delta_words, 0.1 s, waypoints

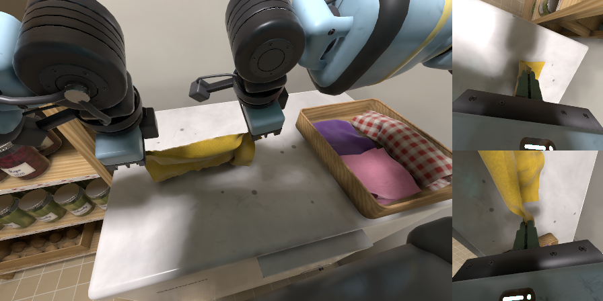R 58 255 287, 10 93 34, -24 -31 92, 2. L -162 257 224, -18 94 28, -25 -32 91, 2. Base. Camera 390, 0 74 67, 100 0 0

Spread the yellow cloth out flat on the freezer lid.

R right 7 down 23 near 26 tipnear 4 ccw 1 tipleft 1 close 2 L right 6 down 23 near 27 tipnear 2 tipright 1 close 2 B500500500
